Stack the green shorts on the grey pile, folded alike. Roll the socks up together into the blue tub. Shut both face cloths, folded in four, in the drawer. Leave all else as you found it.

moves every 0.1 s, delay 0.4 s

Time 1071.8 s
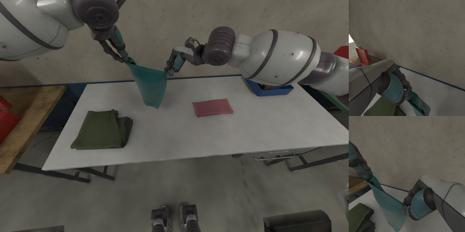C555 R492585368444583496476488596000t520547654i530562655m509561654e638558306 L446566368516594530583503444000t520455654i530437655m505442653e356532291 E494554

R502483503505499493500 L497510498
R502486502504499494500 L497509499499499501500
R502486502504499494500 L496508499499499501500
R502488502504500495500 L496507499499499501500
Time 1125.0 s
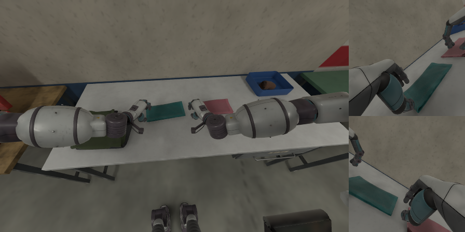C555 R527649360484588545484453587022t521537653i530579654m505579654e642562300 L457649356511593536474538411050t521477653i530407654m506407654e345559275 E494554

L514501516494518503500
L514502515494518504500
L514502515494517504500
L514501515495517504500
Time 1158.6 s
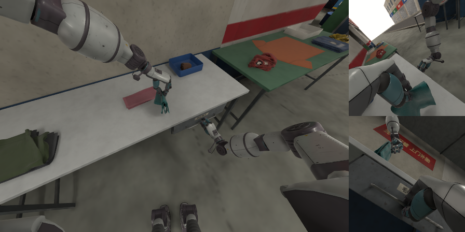C555 R555704374458541581481409536004t521544654i530568655m506569655e625608293 L483629380502600500402502481001t523459653i530437655m507438654e401499316 E494554

Rt505534484m501489494
R500499499t504534484i499475489
hold
hold
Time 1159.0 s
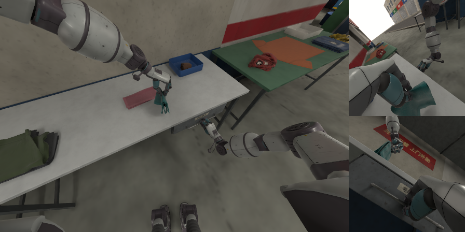C555 R555705375458541581481409536000t521548653i530566654m506567654e624608293 L483629380502600500402502481001t523459653i530437655m507438654e401499315 E494554

R501499498i499476488
hold
hold
R501498497
hold
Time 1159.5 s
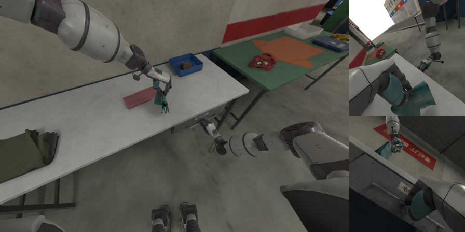C555 R554705375458541581482409536000t521549652i529565655m506565653e624608293 L483629380502600500402502481001t523459653i530437655m507438654e401499315 E494554

hold
hold
Rm500493497
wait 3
R502498495
R503498494
R503498492
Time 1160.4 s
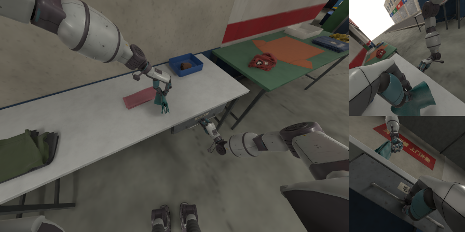C555 R554705375458541581482409536000t522550652i531564654m506563653e624609293 L483629380502600500402502481001t523459653i530437655m507438654e401499315 E494554

R504498491
R504498490
R504498490
R505498490
R505498489
R505498488
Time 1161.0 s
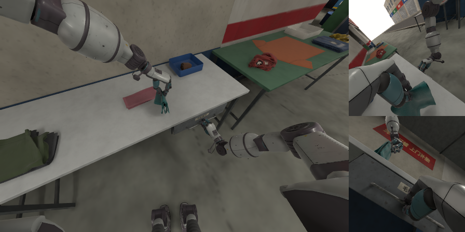C555 R555705374458541581482409536000t522550652i531564654m506563653e624609292 L483629380502600500402502481001t523459653i530437655m507438654e402499315 E494554

R506498487
R507498486
R507498485
R508498484
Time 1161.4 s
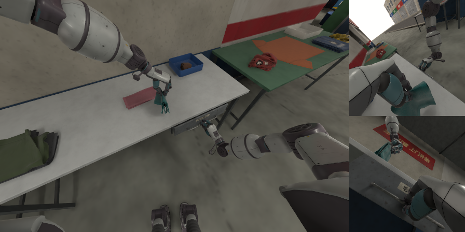C555 R556705371458541581482409536000t522550652i531564654m506563653e626608291 L483629380502600500402502481001t523459653i530437655m507438654e401499315 E494554

R507498485
R505498490
R503498494
hold
